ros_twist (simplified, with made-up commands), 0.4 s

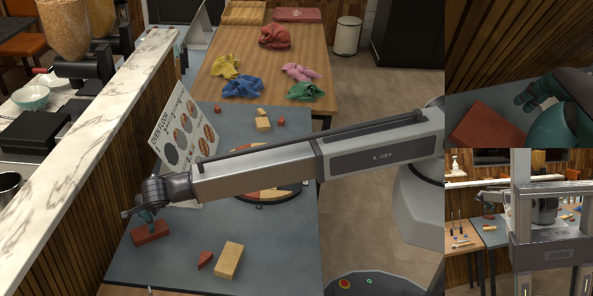R 815 279 859, 0 0 -100, 75 -66 0, 67, tips 15 7 122, 24 88 123, 6 88 123, -9 31 78, -18 32 70. Base. Camera 277 969 1745, 31 -75 -59, -93 -37 -2

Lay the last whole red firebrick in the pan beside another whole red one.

twist: {linear: {x: -0.011, y: 0.007, z: -0.060}, angular: {x: 0.00, y: 0.00, z: 0.04}}
gripper: {position: 0.067}
thumb: {thumb_x: 0.000, thumb_y: 0.000, thumb_z: 0.000}
index: {index_x: 0.000, index_y: 0.000, index_z: 0.000}
middle: {middle_x: 0.000, middle_y: 0.000, middle_z: 0.000}
ring: {ring_x: 0.000, ring_y: 0.000, ring_z: 0.000}
little: {little_x: 0.000, little_y: 0.000, little_z: 0.000}
cmd_vel: {linear: {x: 0.000, y: 0.000}, angular: {z: 0.000}}
